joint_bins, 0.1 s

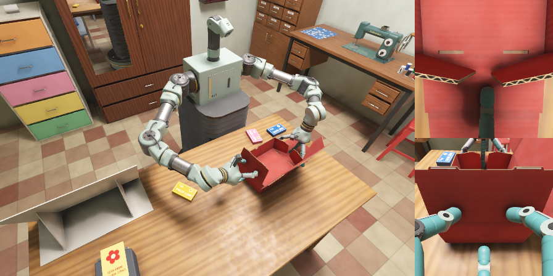R joints 80 50 -83 78 -58 78 -162, 551 -164 97, -3 88 -47, 88 -20 -44, 67, tips 0 -42 146, 36 21 146, -35 21 147. L joints 77 39 -74 93 -120 100 -127, 539 158 12, 2 -31 -95, -85 -51 15, 133, tips 0 106 131, 97 -57 127, -3 4 143. Torso joints 223. Base. Camera 941 -612 876, -59 37 -71, 53 85 1

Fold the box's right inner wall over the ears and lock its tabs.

128 128 128 128 128 128 128 120 128 128 128 128 128 128 128 128 128 128 128 128 128 128 128 128 255 128 128 128 128 128 128 128 128 128 128 128 128 128
